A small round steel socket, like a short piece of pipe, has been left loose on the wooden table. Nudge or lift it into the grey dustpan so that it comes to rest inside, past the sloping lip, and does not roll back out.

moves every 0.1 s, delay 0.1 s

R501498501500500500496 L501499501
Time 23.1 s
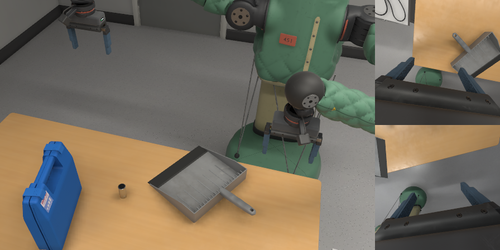C543 R423660515500600500404500529110e437622640 L569683417500600500404500529110e681680440

R503501496
R506505487500500500488
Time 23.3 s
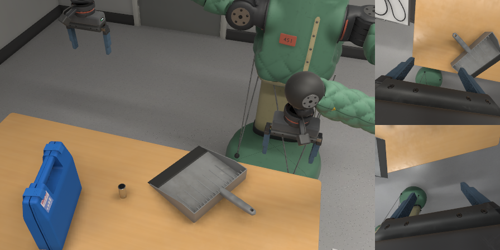C543 R423660515500600500404500529110e437622640 L569683418501600500404500529110e681680440

R511511474
R514516462500500500492 L502498500
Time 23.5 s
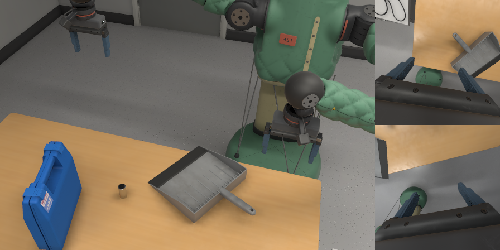C543 R424662511500600500404500529098e437620638 L569683418501600500404501529110e681680440

R517520454
R518522451499500500491
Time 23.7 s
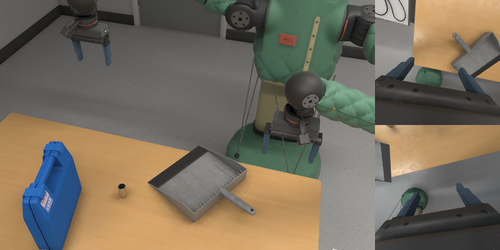C543 R427666503500600501404500529090e438614631 L569683417501600500404501529110e681680440

R518522451
R517521451499500500491
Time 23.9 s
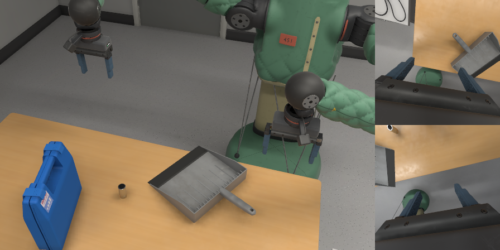C543 R430671492500600501404500529081e440609621 L569683417501600500404500529110e681679440

R518521451 L501498502
R519522450499500501492
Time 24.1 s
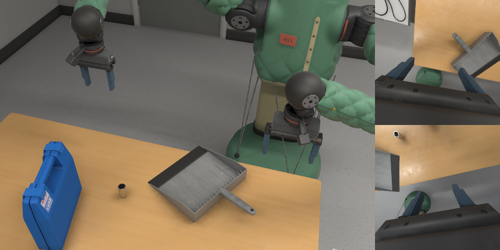C543 R433676482501600501404500529072e441605611 L569683417501600500404501529110e681679440

R519523450 L501499501
R518522450499500500496
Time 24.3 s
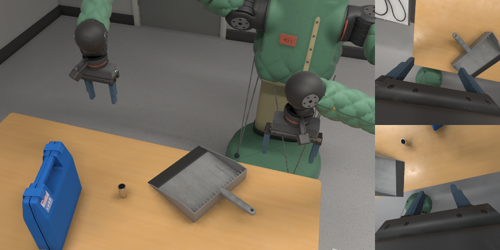C543 R437681471500600501404500529064e443602599 L569683417501600500404501529110e681679440

R517522450
R517524451
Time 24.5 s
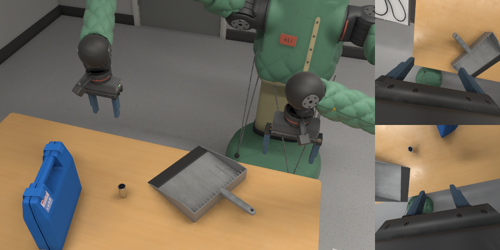C543 R441686461500600501404500529060e446601588 L569683417501600500404501529110e681679440

R516526454
R517529455
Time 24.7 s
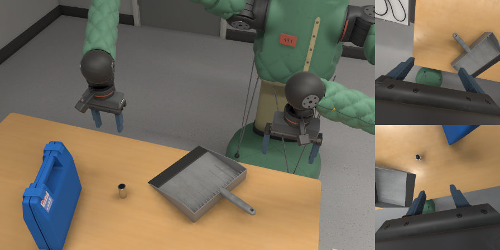C543 R444692451500600501404500529060e448601576 L569684417501600500404501529110e681679440

R515534457
R514538461
